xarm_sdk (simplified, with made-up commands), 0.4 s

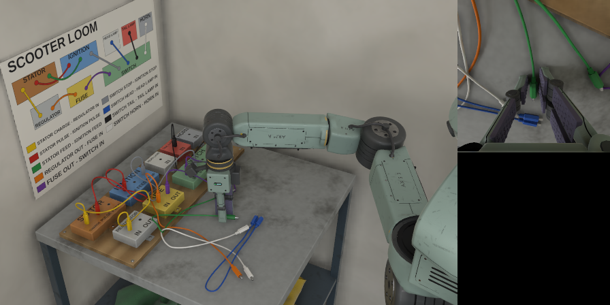R 743 -80 19, -3 -2 -100, 52 -86 0, 17. Base. Camera 67 708 892, 53 -64 -56, -77 -64 -1
arm.set_servo_cartesian([743.4, -80.3, 18.5, 179.7, 2.0, 31.0])
arm.set_gripper_position(123)
base.move(0.0, 0.0, 0.0)

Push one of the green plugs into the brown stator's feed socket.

arm.set_servo_cartesian([743.3, -80.4, 17.7, 180.2, 2.1, 31.0])
arm.set_gripper_position(3)
base.move(-0.1, 0.0, 0.0)
